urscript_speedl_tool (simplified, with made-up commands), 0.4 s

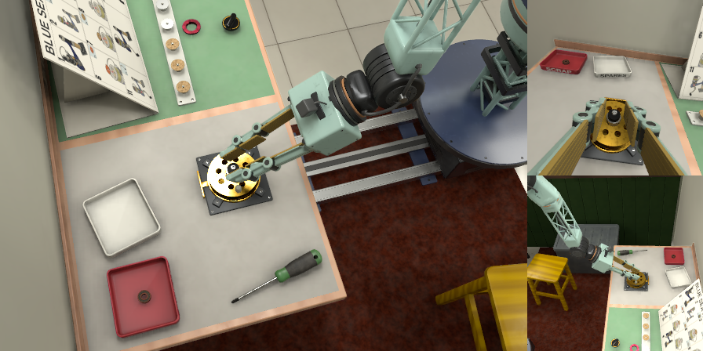R -24 975 442, -78 59 -22, -27 0 96, 37. Camera 1050, 3 92 39, 100 -3 0

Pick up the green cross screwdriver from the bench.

speedl(in_tool([0.017, 0.000, -0.015, 0.00, 0.00, 0.00]), a=5)
rq_move(203)
